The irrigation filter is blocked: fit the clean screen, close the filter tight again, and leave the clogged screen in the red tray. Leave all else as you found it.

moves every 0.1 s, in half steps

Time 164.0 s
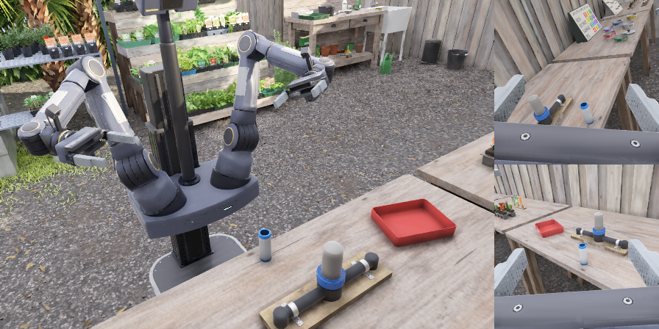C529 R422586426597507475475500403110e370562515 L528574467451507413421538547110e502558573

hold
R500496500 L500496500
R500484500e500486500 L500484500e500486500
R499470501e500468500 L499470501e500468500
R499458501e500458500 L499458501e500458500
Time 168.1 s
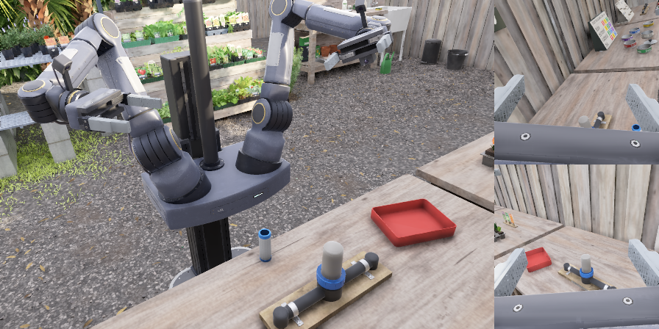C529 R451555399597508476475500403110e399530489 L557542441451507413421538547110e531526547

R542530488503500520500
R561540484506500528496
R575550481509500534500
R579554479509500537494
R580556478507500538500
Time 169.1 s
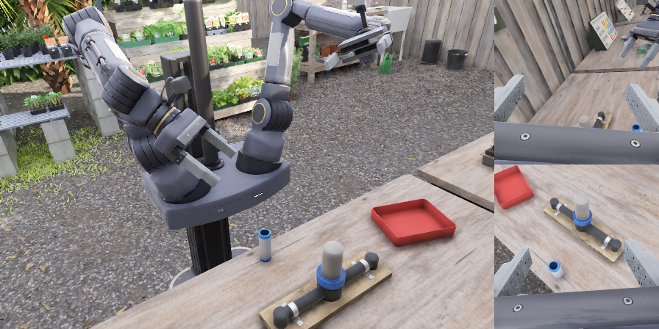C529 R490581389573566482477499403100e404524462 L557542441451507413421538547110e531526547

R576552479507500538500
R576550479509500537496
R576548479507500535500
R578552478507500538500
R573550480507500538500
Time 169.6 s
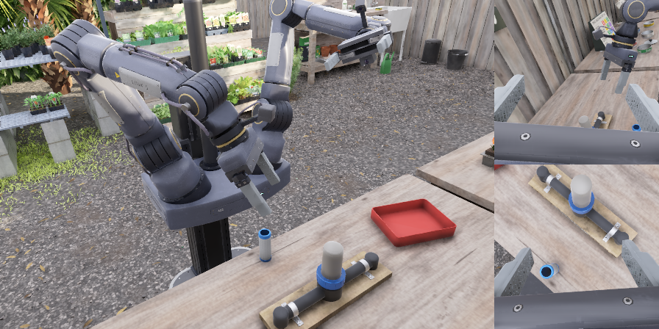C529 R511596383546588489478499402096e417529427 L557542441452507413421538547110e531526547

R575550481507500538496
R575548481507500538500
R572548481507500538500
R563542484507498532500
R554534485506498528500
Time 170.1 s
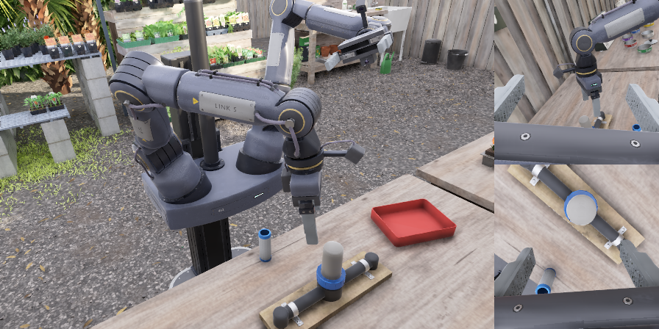C529 R530609377513599497479500402092e451543409 L558543441452507413421538547110e531526547

R541526490504500521500
R528518494503500514500
R513508496501500507500
R506504497500500503500
hold
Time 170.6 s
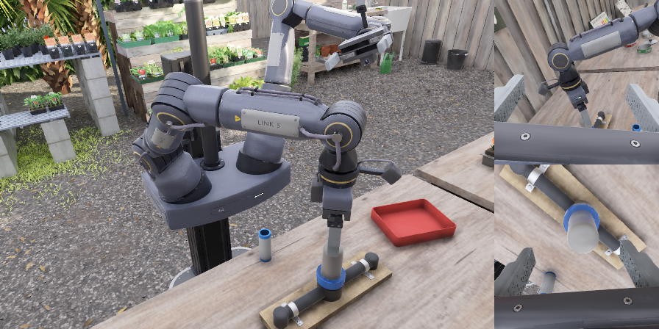C529 R538613375500600500479500402092e466552407 L558542441451507413421538547110e531526547

hold
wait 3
R496496501
hold
hold
hold
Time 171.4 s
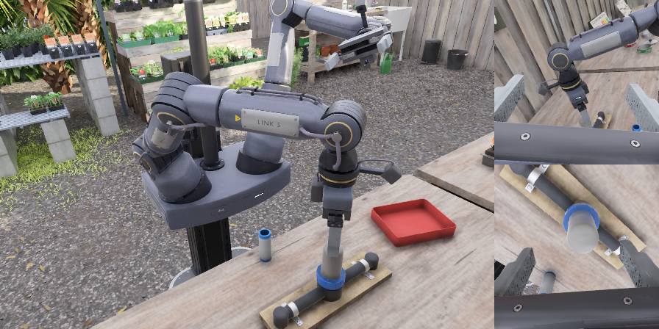C529 R538613375500600500480500402092e466552407 L558542441451507413421538547110e531526547

R499508496
R500518492500500500494
R500536489
R501554490500500500488
R500566494
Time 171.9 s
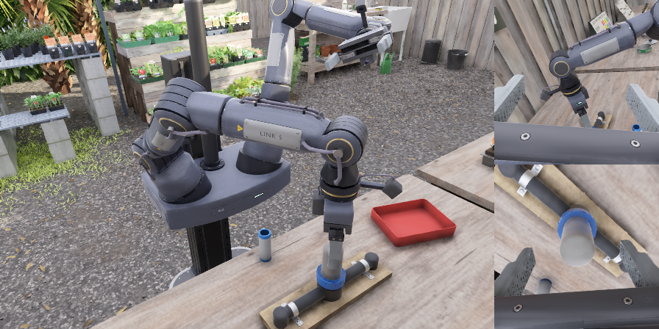C529 R538621373500600500480500402092e467555406 L558542441451507413421538547110e531526547

R499568499500500500484
R499560501
R499544501
R499532501
R497522500
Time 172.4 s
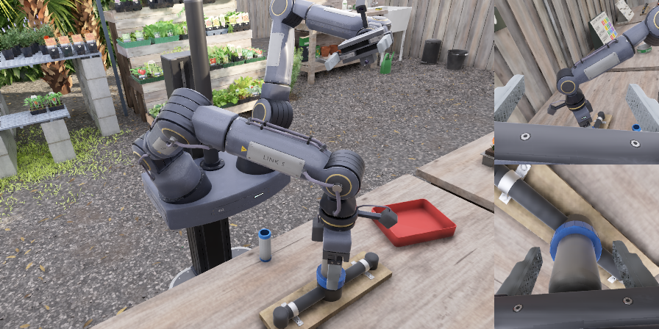C529 R538635373499600500480500402076e469559403 L558542441451507413421538547110e531526547

R497514500
R499506501
R499502501
hold
hold
R496500501
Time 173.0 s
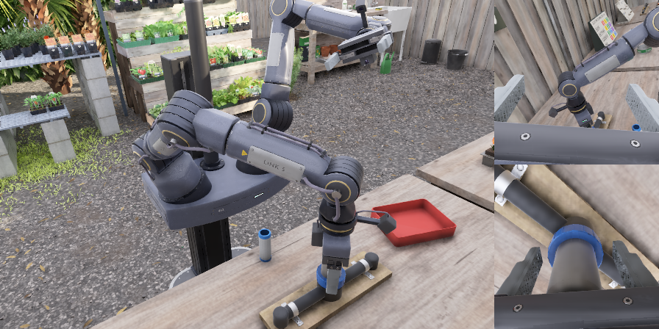C529 R538638373500600500480500402076e469559403 L558542441451507413421538547110e531526547

R497500503499500499466
hold
hold
R497498500
hold
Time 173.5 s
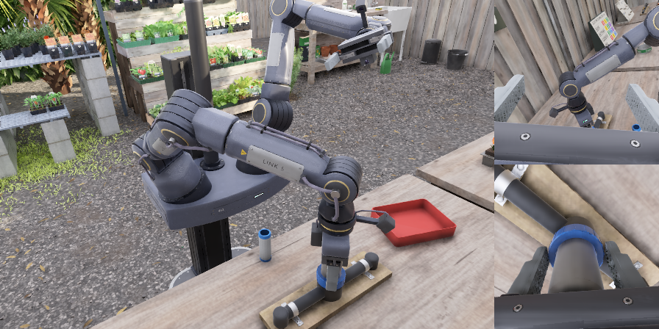C529 R538638373500600500480500402058e468559403 L558542441451507413421538547110e531526547

hold
R497498500500498500500
R497498500500486500500e497508492
R497498500500470500500
R497498500500438500500
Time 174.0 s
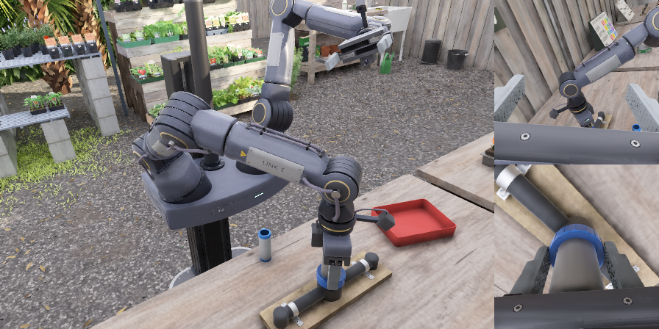C529 R538638373500600500491500400057e468560402 L558542441451507413421538547110e531526547

R497498500500406500500
R497498500500390500500
R497496500500390500500e491520483
R497496500500390500500
R497496500500388500500
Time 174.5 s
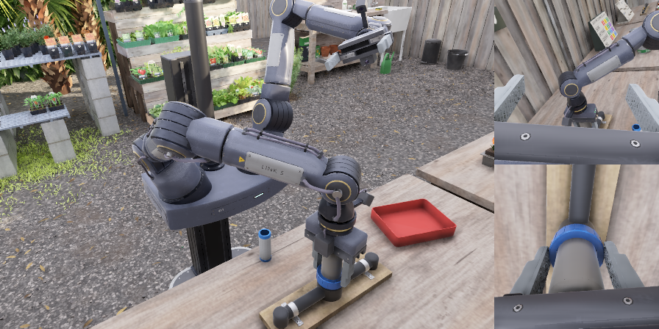C529 R538638373500600500575500434057e465563398 L558543441451507413421538547110e531526547

R497494500500388500500
R499494499500390500500e494518486
R499494499500390500500
R499492499500392500500
R499492499500390500500
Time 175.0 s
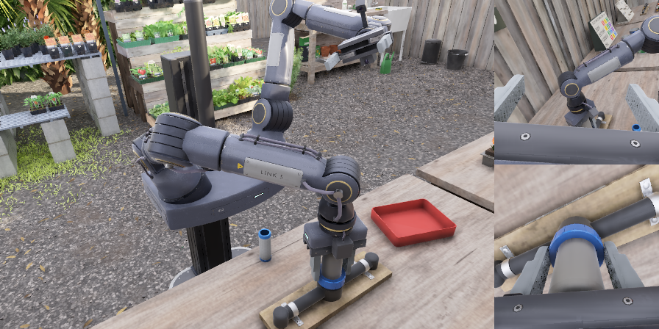C529 R538638373500600501595500531057e464567395 L558542441451507413421538547110e531526547

R499492499500390500500e496518490
R499492499499388499500e497518489
R499492499499388499500e496516490
R499492499499392499500e497512492
R499492499499390499500e499512493
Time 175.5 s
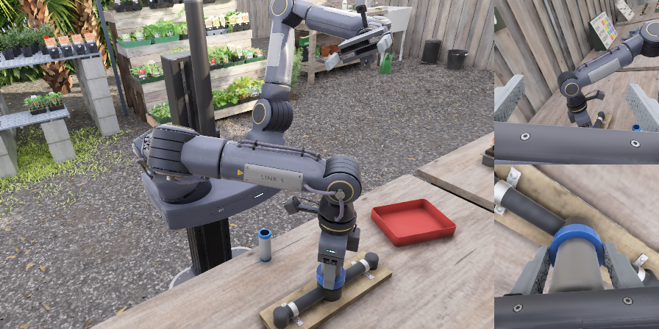C529 R538638373499600500523500597057e463571393 L558542441451507413421538547110e531526547

R500492500499390499500e499512493
R500492500499390499500e499514493
R500492500500388500500
R500492500500388500500
R500492500501390499500
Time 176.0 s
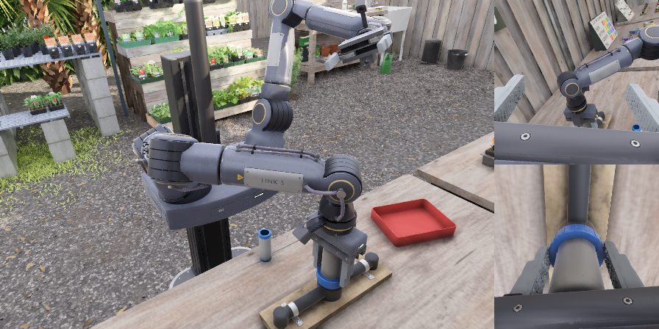C529 R538637373499600500436500577057e462574391 L558542441451507413421538547110e531526547

R499492501501390499500e497512494
R499492501500388500500e499518493
R499492501500390500500
R499492501500388500500
R499492501500388500500
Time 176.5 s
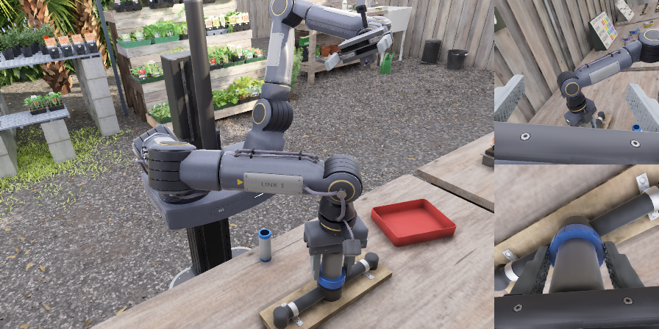C529 R538637373500600500403500476057e462578390 L558542441451507413421538547110e531526547

R497492500500390500500e499512496
R497492500500396500500e499514496
R497492500500434500500
R497492500500476500500
hold
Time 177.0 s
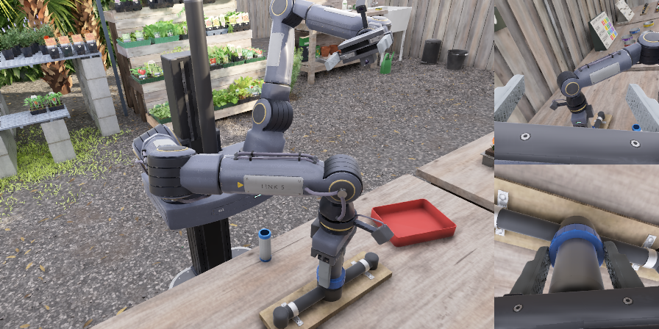C529 R538637373500600500442500419057e461580389 L558542441451507413421538547110e531526547

hold
R497498500500500500500
hold
hold
hold
R497498500500500500500
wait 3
R497498500500500500512
hold
hold
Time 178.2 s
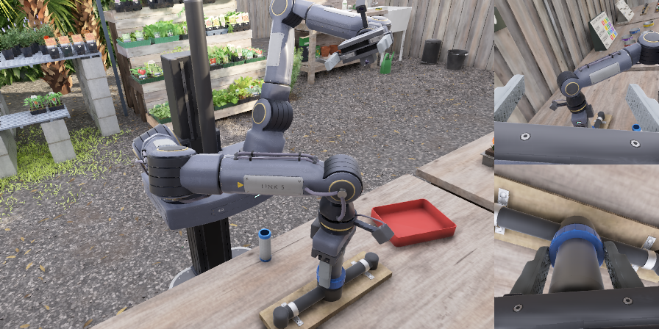C529 R538637373500600500443500418057e462580389 L558543441451507413421538547110e531526547

R497498500500502500500
hold
hold
hold
R499498501500530500500
R499496501500572500500
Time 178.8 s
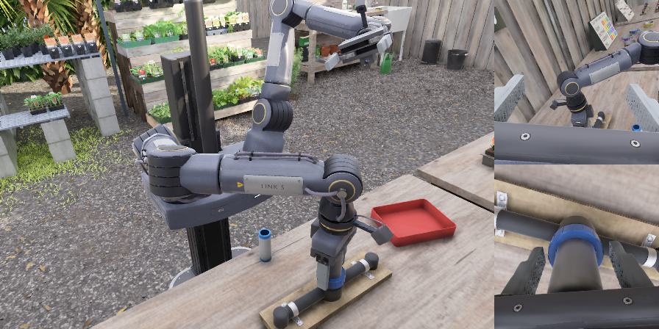C529 R538637373500600500435500424069e462580389 L558543441451507413421538547110e531526547

R499494501499598499500e500490503
R497498503499606499500
R497500500500608500500
R497498500500606500500e504492504
R499498501500608500500
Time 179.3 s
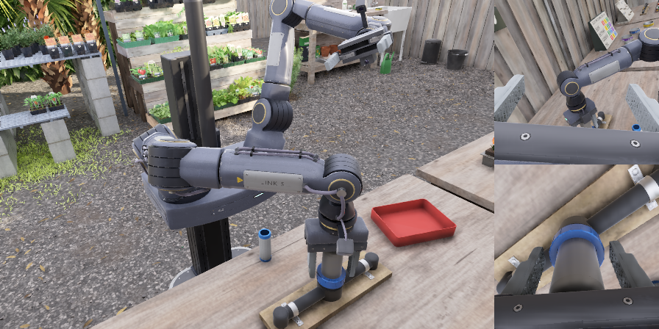C529 R538637373500600500400500509069e462577390 L558543441451507413421538547110e531526547

R499500501500606500500
R499500501500606500500e501494504
R497498500500608500500
R496500501500608500500
R499498501500608500500
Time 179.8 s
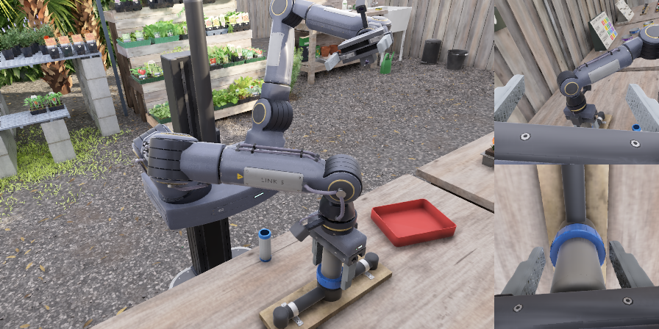C529 R538637373500600500445500583069e462573391 L558543441451507413421538547110e531526547

R499500501500606500500e503492506
R499498501500606500500
R499500501500606500500
R499498501499608499500
R497500500500608500500e500492506
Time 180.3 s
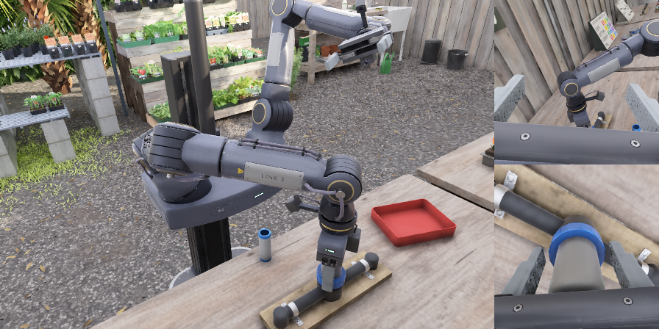C529 R538637373500600500548500588069e463569394 L558542441451507413421538547110e531526547

R497498500500606500500
R499500501500606500500
R499498501499608499500
R497500503500606500500e503492506
R499500501500606500500
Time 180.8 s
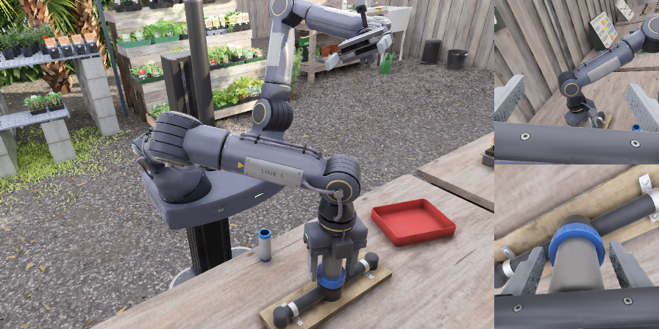C529 R538638373500600500598500518069e464566396 L558542441451507413421538547110e531526547

R497500500500608500500
R497498500500610500500
R499498501499608499500e504488510
R499500501499606499500
R497500500500578500500
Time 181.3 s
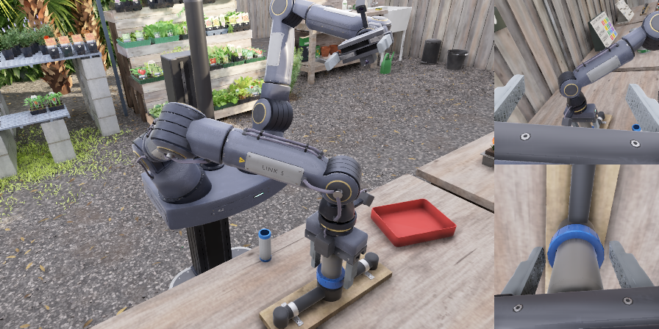C529 R538638373500600500561500421069e466563399 L558542441451507413421538547110e531526547

R499498501501536499500
hold
R496498501500500500473
hold
hold
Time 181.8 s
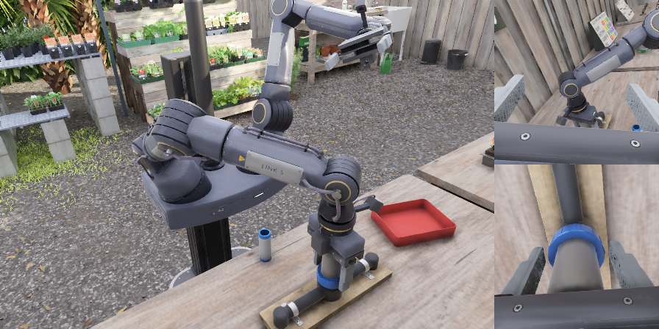C529 R538638373500600500547500412069e466562399 L558542441451507413421538547110e531526547

hold
hold
hold
hold
R499498499500472500500
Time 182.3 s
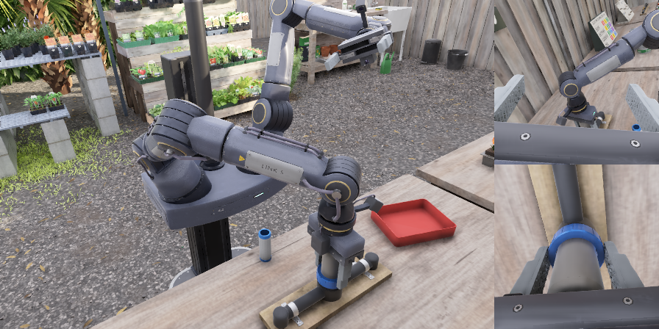C529 R538638373500600500549500413057e466562399 L558542441451507413421538547110e531526547

R500498500500430500500
R500498500499404499500e493516487
R499498501500394500500
R497496500500392500500
R497496500500394500500
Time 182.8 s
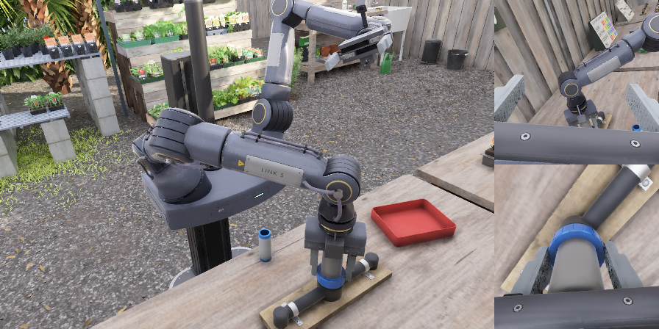C529 R538638373500600500597500475057e465565397 L558542441451507413421538547110e531526547

R499496501500392500500e494518486
R499494501500392500500
R497494500500392500500
R497494500500392500500
R497494500500392500500e496518490
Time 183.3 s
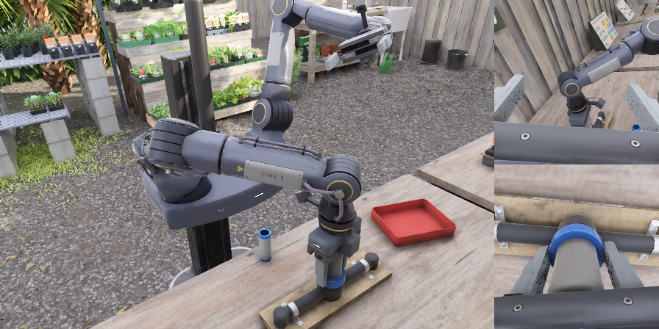C529 R538638373500600500567500575057e463568394 L558543441451507413421538547110e531526547

R497494500500392500500
R497494500500392500500
R497494500500392500500
R497494500500394500500e500516492
R497494500500396500500
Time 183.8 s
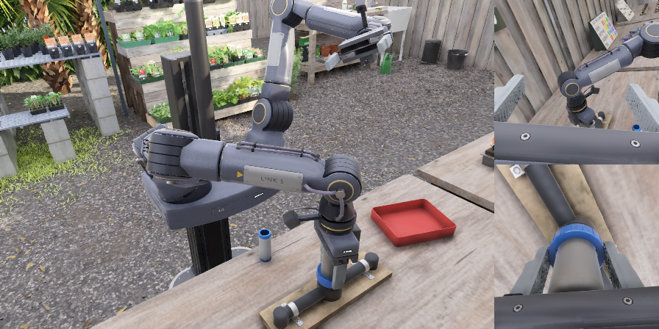C529 R538637373500600500474500597057e462572392 L558542441451507413421538547110e531526547

R497494500500392500500
R497494500500390500500e500514494
R497494500500394500500
R497494500500394500500
R499494499500394500500e501514496
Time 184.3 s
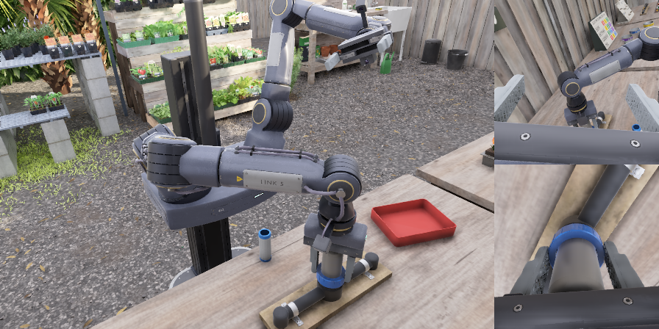C529 R538637373500600500405500530057e462575390 L558542441451507413421538547110e531526547

R499494499500392500500
R499494499500394500500
R499494499499394499500e501512496
R499494499499394499500
R499494499499392499500
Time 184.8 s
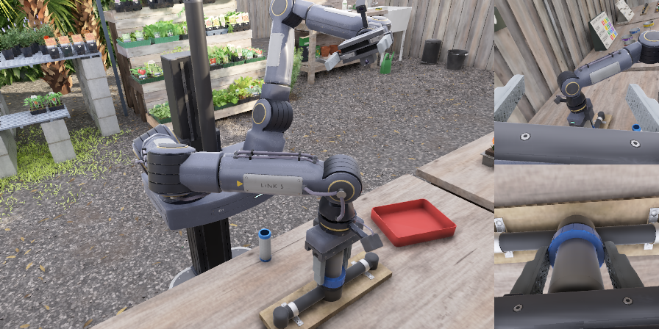C529 R538637373500600500417500445057e461579389 L558543441451507413421538547110e531526547

R499494499499420499500
R499494499499464499500e500506497
hold
hold
R499498501500500500500
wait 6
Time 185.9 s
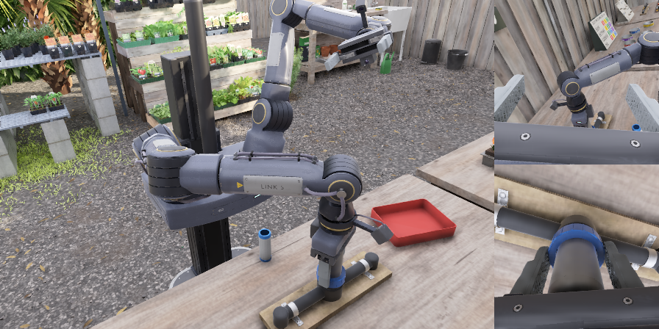C529 R538637373500600500442500419057e461580389 L558543441451507413421538547110e531526547

hold
hold
R499498501500500500512
hold
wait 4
R497498500500514500500
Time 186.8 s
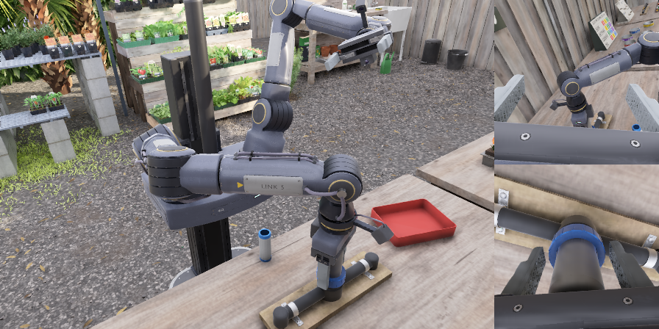C529 R538637373500600500442500419069e461580389 L558542441451507413421538547110e531526547

R497496500499554499500
R499496499499590499500
R499496501500604500500e501492504
R499498501500606500500
R497500500500606500500
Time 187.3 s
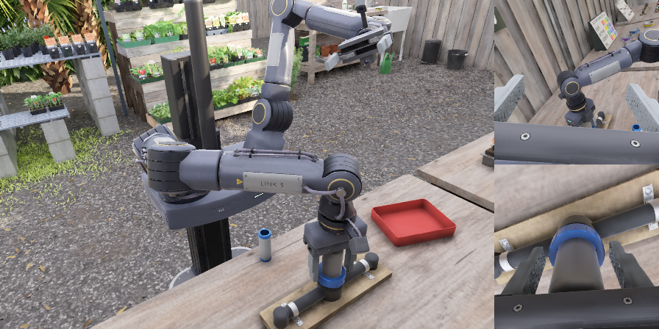C529 R538637373500600500402500480069e461578390 L558543441451507413421538547110e531526547

R497500500500608500500e503492503
R499498501500606500500
R499498501500606500500
R499498501500608500500e503492506
R499500501500608500500
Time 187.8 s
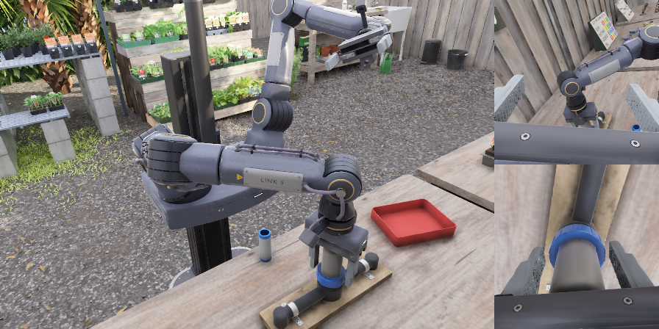C529 R538637373500600500424500565069e462574391 L558543441451507413421538547110e531526547

R497500500500606500500
R497498500500606500500
R499498501500606500500e503492506
R499500501500606500500
R499500501500604500500
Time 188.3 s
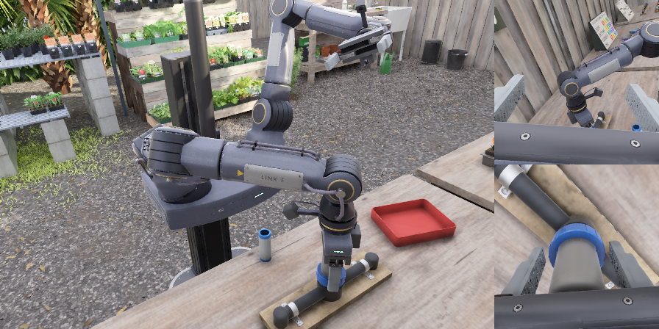C529 R538637373500600500522500598069e463571393 L558542441451507413421538547110e531526547

R499498501500606500500e501490507
R496500501500606500500
R497500500500610500500
R499498501500608500500
R499498501500606500500e504490507
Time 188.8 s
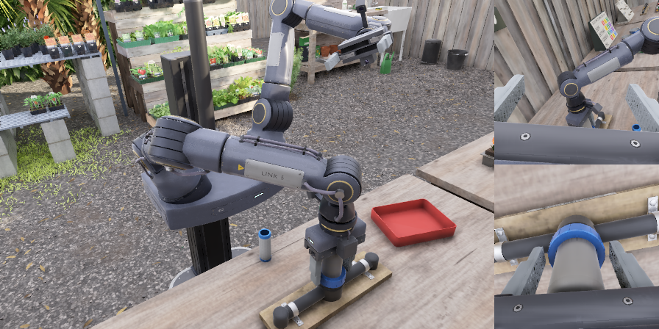C529 R538637373499600500594500534069e464567395 L558542441451507413421538547110e531526547

R499500501499606499500
R497500500499606499500
R499498501500608500500
R499498501500608500500e506492508
R499500501500606500500
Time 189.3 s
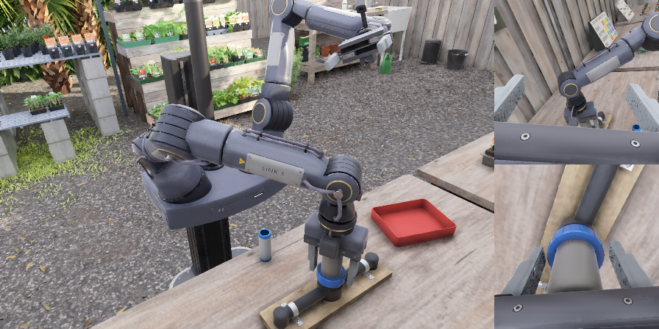C529 R538638373500600500580500440069e465564398 L558542441451507413421538547110e531526547

R496500501500594500500
R497498500500554500500
R499498501499516499500
hold
R497498500500500500473
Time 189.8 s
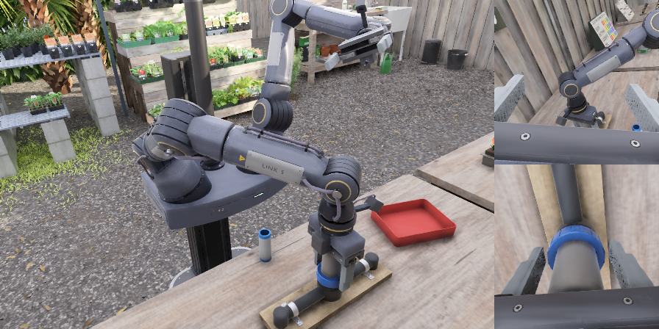C529 R538638373500600500547500412069e466562399 L558542441451507413421538547110e531526547

hold
hold
hold
hold
hold
